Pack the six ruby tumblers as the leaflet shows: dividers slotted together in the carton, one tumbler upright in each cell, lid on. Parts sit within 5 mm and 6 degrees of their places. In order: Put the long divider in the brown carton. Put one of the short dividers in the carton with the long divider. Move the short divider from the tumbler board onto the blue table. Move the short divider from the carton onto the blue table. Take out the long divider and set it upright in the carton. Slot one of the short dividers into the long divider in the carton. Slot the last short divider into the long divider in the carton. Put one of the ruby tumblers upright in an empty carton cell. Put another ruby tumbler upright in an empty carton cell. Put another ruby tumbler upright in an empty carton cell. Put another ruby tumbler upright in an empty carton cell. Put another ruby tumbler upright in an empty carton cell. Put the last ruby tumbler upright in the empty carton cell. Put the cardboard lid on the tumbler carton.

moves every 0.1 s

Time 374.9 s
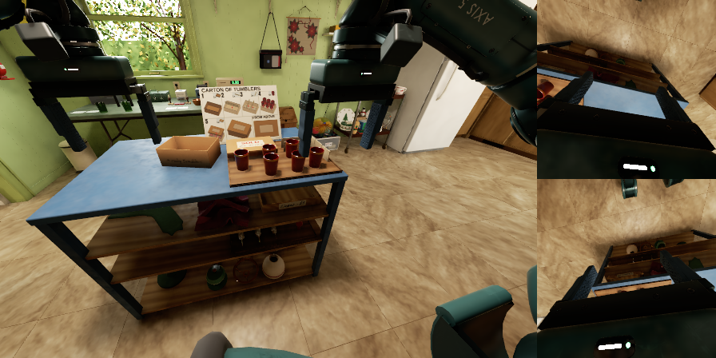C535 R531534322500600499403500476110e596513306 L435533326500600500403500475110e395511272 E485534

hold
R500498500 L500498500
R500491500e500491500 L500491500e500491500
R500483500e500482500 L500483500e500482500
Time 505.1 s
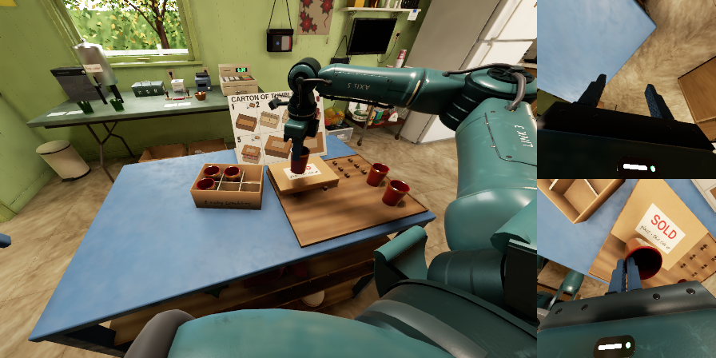C540 R522575363503600505542495590005e586522326 L380571287488597524424507435068e370533203 E473540

R450499514501481500500
R450500514501482500500e455493514
R451503514501483500500
R453507513501485500500
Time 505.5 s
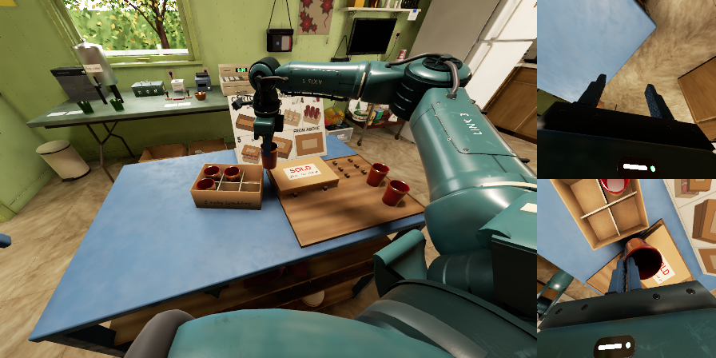C540 R500576369502600506516494598005e566520333 L380571287488597524424507435068e370533203 E473540

R464510510501490500500
R477510507501495500500
R490506504
R497502502
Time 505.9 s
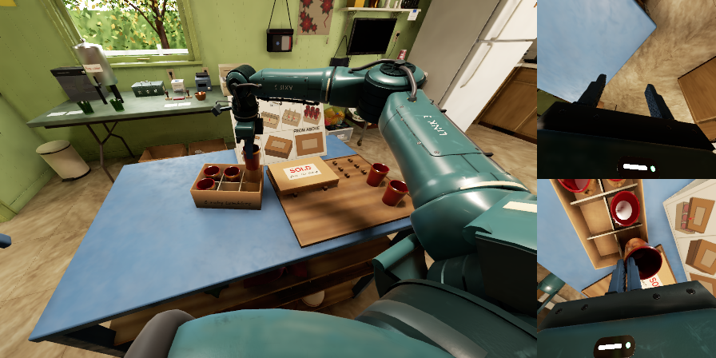C540 R489579373501600507506493600005e554522335 L380571287489597523424507435068e370533203 E473540

hold
hold
R500499500
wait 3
R500505497
R499510495501499501500
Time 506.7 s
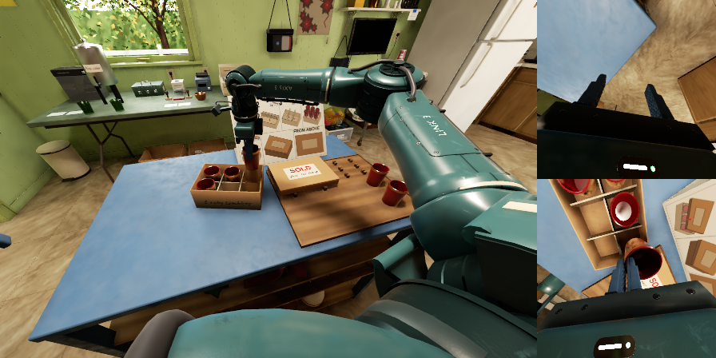C540 R488580372501600507506493600005e554522335 L380571287489597524424507435068e370533203 E473540

R499517497
R500523499
R500529500
R500532500
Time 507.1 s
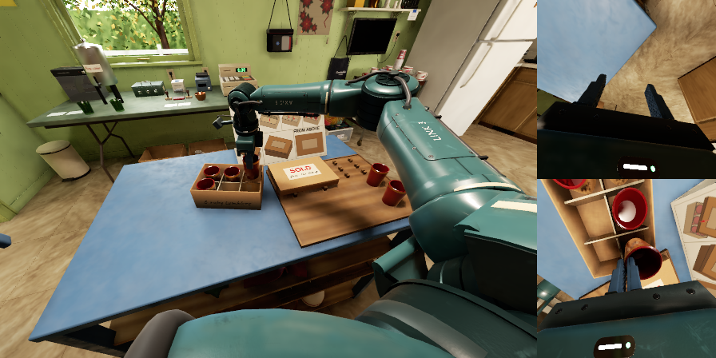C540 R488590371500600508506492600005e555527336 L380571287489597524424507435068e370533203 E473540

R500530500
R500526500
R500518500
R500512500
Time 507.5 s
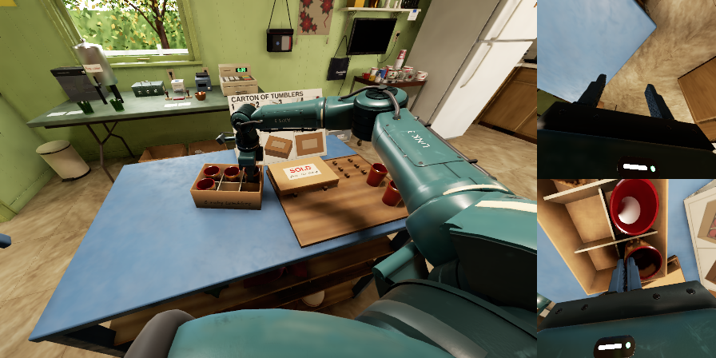C540 R488601371500600508506492600005e554532336 L380571287489597524424507435068e370533203 E473540

hold
R500501500
hold
hold
R500500500
hold
R500501500
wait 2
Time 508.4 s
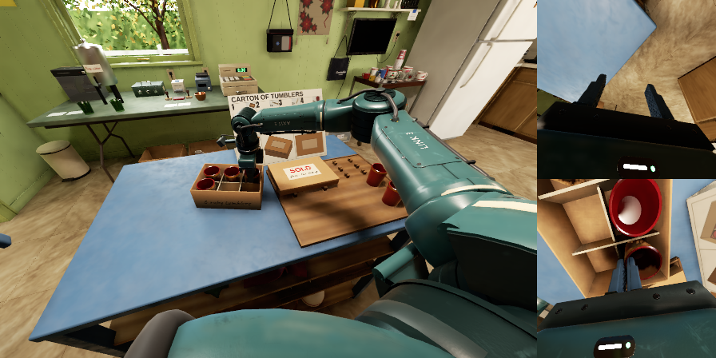C540 R488603372500600508506492600005e554533337 L380571287489597524424507435068e370533203 E473540

R500501500500500500514
R500501500500500500508
hold
hold
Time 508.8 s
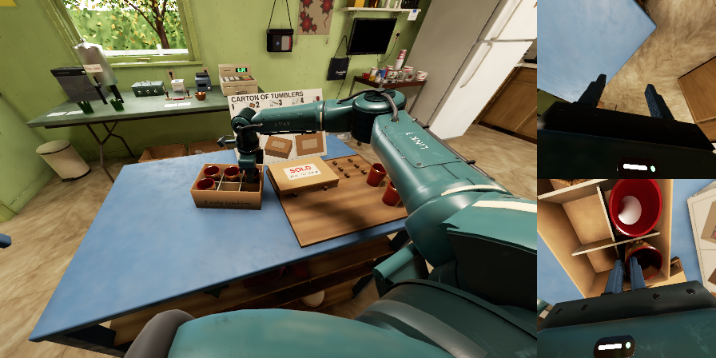C540 R488603371500600508506492600013e554533337 L380571287489597524424507435068e370533203 E473540

R500492500
R500479500
R505469500e507482497
R514465501
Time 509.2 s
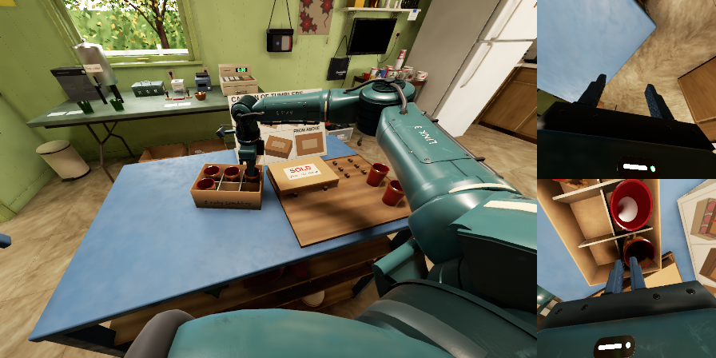C540 R490593372500600508506492600013e556528336 L380571287489597524424507435068e370533203 E473540

R529473501
R544487502500499500500
R553496503
R555500503500498499500
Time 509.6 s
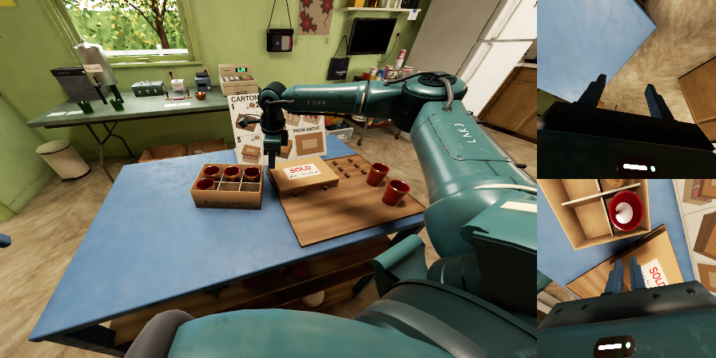C540 R509588372500600508504492600013e572526332 L380571287489597524424507435068e369533203 E473540

R555500503500498499508
R555500503
R555500503499499500500
R555500503
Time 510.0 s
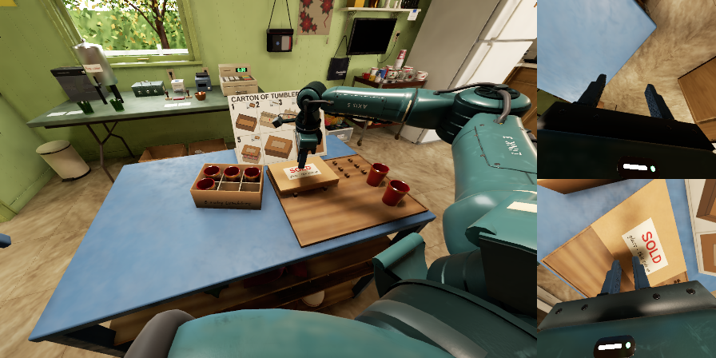C540 R533588373500600508502492600021e590529324 L380571287489597524424507435068e370533203 E473540

R555500502500499499500e534505477
R555500502500498499500
R554500502
R555500503499499500500
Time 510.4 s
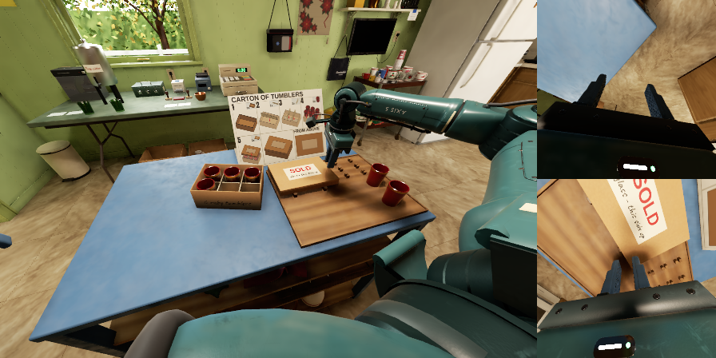C540 R557588373500600508500492600021e605533314 L380572287489597524424507435068e370533203 E473540

R555500503
R555500503500499499500
R555500502500498499500
R555500502
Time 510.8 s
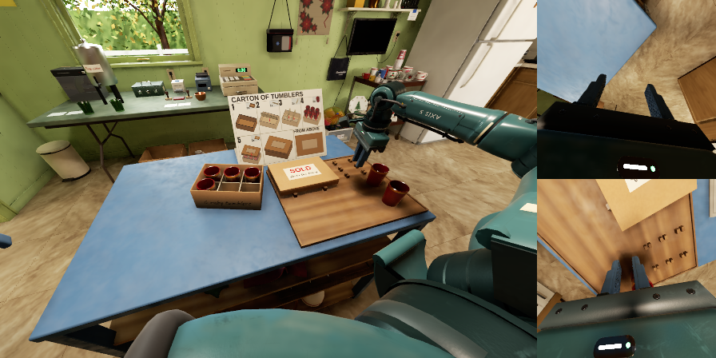C540 R578588374500600507498493600021e613537304 L380572287489597524424507435068e370533203 E473540

R554501503500499500500
R552504503500499499500
R544506502500499499500
R531508501
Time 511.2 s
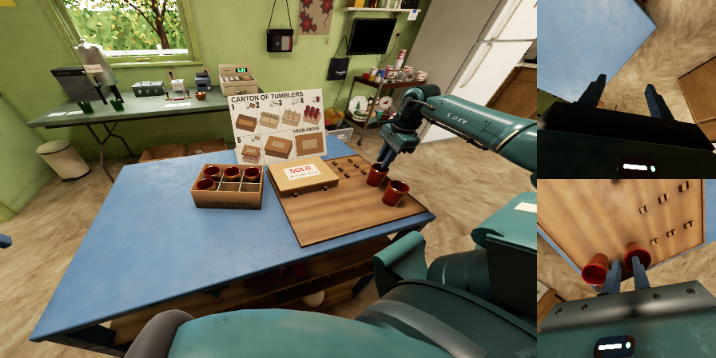C540 R602590374500600507496493600021e617540298 L380572287489597524424507435068e369533203 E473540

R517507501
R507504500
R502501500
hold
hold
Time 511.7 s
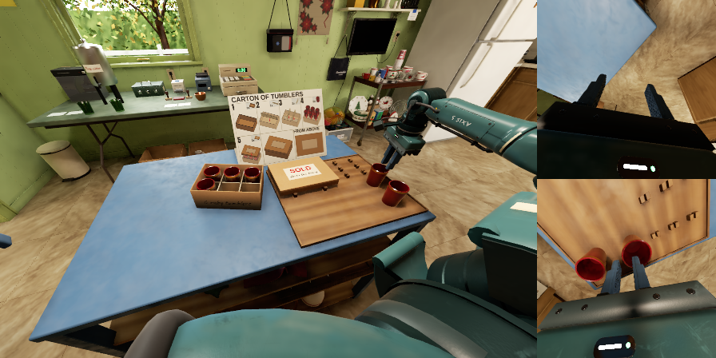C540 R605592374500600508496492600021e618540297 L380572287489597524424507435068e370533203 E473540

hold
R500511499
R500521498499499501500
R500525498
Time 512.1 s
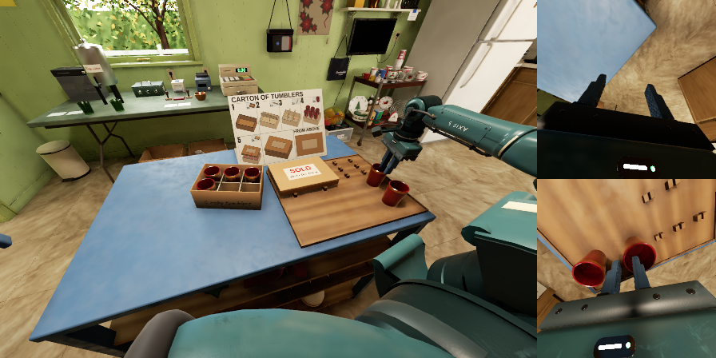C540 R605597374499600507495493600021e618540296 L380572287489597524424507435068e370533203 E473540

R500521500
R500512500
R500504500
hold
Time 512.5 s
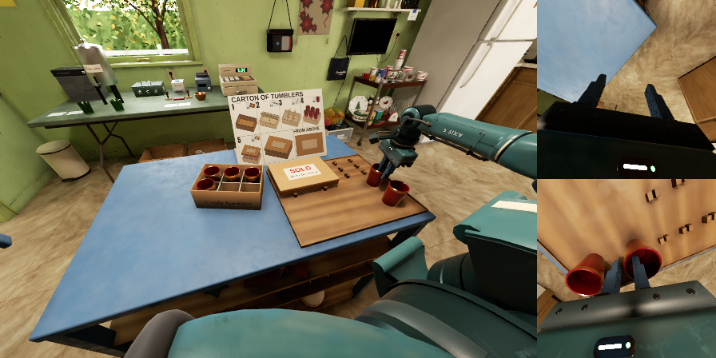C540 R605602374499600507495493600021e618541297 L380572287489597524424507435068e370533203 E473540

R500500500500500500479
hold
hold
hold
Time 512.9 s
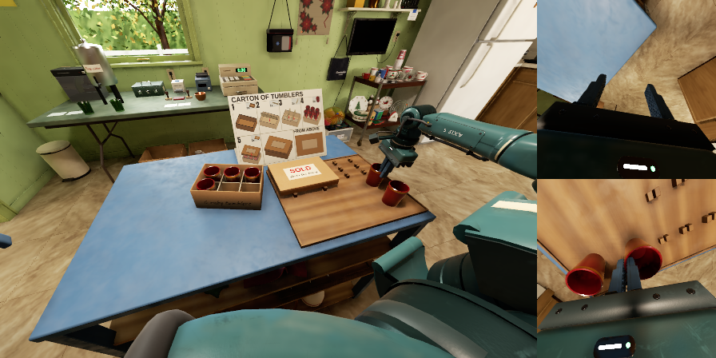C540 R605602374499600507495493600005e618541297 L380572287489597524424507435068e370533203 E473540

hold
hold
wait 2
R500486500
R500470499
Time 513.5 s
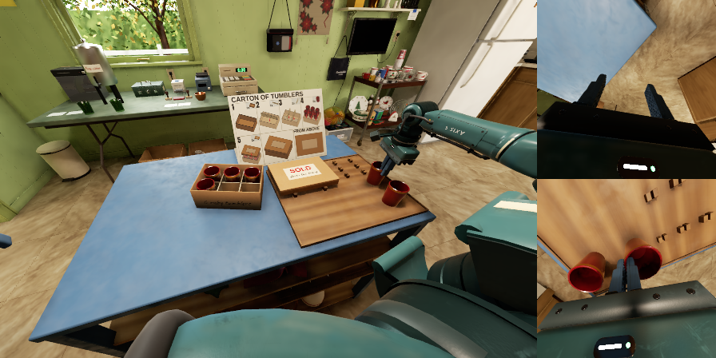C540 R605598374499600507495493600004e618540297 L380572287489597523424507435068e369533203 E473540

R500459499
R499456500
R492457500500498500500
R483461498500494500500
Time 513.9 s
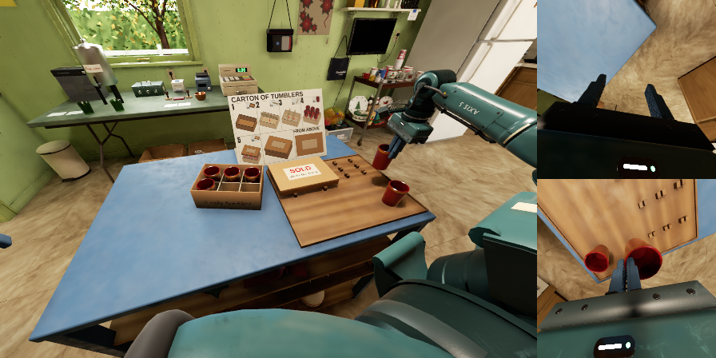C540 R604582374499600507494493600004e617539297 L380572287489597524424507435068e369533203 E473540

R466475495500489499500
R451489494499484499500
R445498494499481500500
R444499494499481500500e490491513 Le501500500
